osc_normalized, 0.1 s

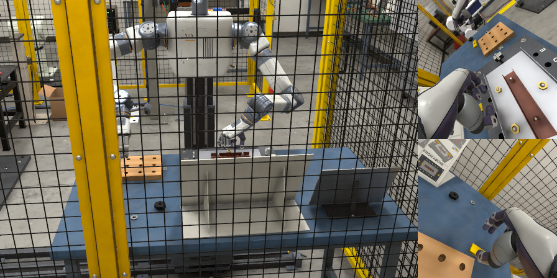R 526 -284 123, 26 0 -97, 97 3 26, 43, tips 15 18 124, 24 75 125, 6 76 126, -10 40 66, -21 39 60. L 503 127 120, 0 -2 -100, -9 100 -2, 15, tips 17 -26 107, 17 -68 108, 6 -43 74, -10 -40 66, -22 -39 60. Base. Camera 2116 13 910, -91 2 -42, 2 100 0

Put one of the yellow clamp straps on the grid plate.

[0.000, 0.000, 0.000, 0.000, 0.000, 0.000, 0.10, 0.000, 0.000, 0.000, 0.000, 0.000, 0.000, 0.000, 0.000, 0.000, 0.000, 0.000, 0.000, 0.000, 0.000, 0.000, 0.000, 0.000, 0.000, 0.000, 0.000, 0.000, 0.70, 0.000, 0.000, 0.000, 0.000, 0.000, 0.000, 0.000, 0.000, 0.000, 0.000, 0.000, 0.000, 0.000, 0.000, 0.000, 0.017, -0.103, -0.069]
